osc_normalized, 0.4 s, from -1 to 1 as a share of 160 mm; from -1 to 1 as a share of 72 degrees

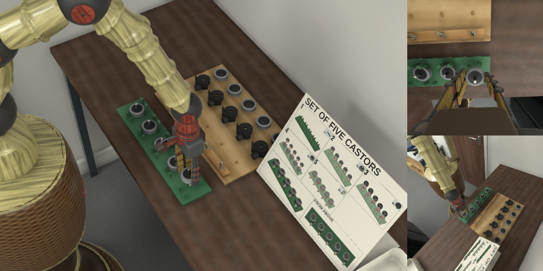R 507 -50 75, 0 0 -100, 31 -95 0, 48. Base. Camera 314 -1071 1491, 14 62 -77, 97 -23 -1

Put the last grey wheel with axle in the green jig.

[0.011, -0.003, -0.163, 0.000, 0.000, 0.000, 0.41, 0.000, 0.000, 0.000]
